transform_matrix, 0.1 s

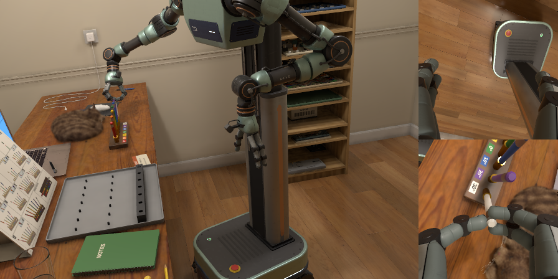R 355 -586 871, 22 50 -84, 94 12 32, 0, tips 0 -9 128, 12 8 130, -12 7 130. L 130 259 841, 0 0 -100, 0 -100 0, 126, tips 0 75 145, 12 -74 147, -12 -74 147. Base. Camera 750 1278 1429, -39 -83 -40, -88 46 -9
right matrix: -0.260 0.940 0.220 0.355 0.860 0.122 0.496 -0.586 0.440 0.318 -0.840 0.871; gripper: 0.000; thumb: 0.000 -0.009 0.128; index: 0.012 0.008 0.130; middle: -0.012 0.007 0.130
left matrix: 1.000 0.000 -0.001 0.130 0.000 -1.000 -0.001 0.259 -0.001 0.001 -1.000 0.841; gripper: 0.126; thumb: 0.000 0.075 0.145; index: 0.012 -0.074 0.147; middle: -0.012 -0.074 0.147
base: 0.000 0.000 0.000

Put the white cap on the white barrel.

right matrix: -0.265 0.941 0.210 0.356 0.860 0.132 0.493 -0.583 0.436 0.312 -0.844 0.865; gripper: 0.015; thumb: 0.000 -0.018 0.130; index: 0.012 0.018 0.131; middle: -0.012 0.017 0.131
